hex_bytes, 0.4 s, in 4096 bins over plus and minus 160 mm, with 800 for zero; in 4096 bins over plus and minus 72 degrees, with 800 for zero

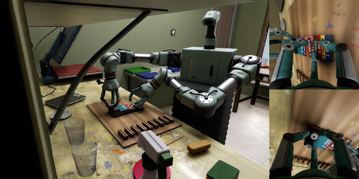R -130 382 875, 0 100 0, 90 0 44, 28, tips 0 -22 147, 19 11 146, -19 11 146. L -5 399 935, -72 70 2, 46 45 76, 36, tips 0 26 146, 23 -13 146, -23 -13 146. Base. Camera 445, 0 32 95, 100 1 0

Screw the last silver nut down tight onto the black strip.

80A7FD7FD7FF801272CCC800800800800800800800800800800800800800800800A02800800800800800800800800800800800800
